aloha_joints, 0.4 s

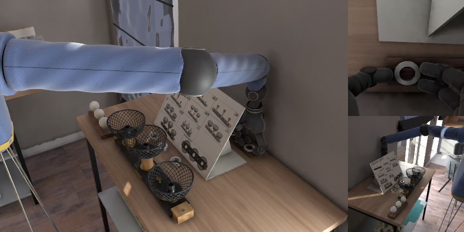R joints 85 29 -109 58 -67 6 34, 967 -330 18, 3 0 -100, 4 100 1, 42, tips 0 -33 159, 15 32 160, -15 32 160. Torso joints 827. Base. Camera 179 -1085 877, 42 72 -55, 86 -51 -2
[1.483, 0.507, -1.905, 1.016, -1.177, 0.110, 0.593, 0.28, 0.000, -0.033, 0.159, 0.015, 0.032, 0.160, -0.015, 0.032, 0.160, 0.827, 0.000, 0.000, 0.000]

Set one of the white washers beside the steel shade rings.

[1.481, 0.506, -1.905, 1.012, -1.175, 0.109, 0.591, 0.27, 0.000, -0.030, 0.159, 0.015, 0.029, 0.160, -0.015, 0.029, 0.160, 0.827, 0.000, 0.000, 0.000]
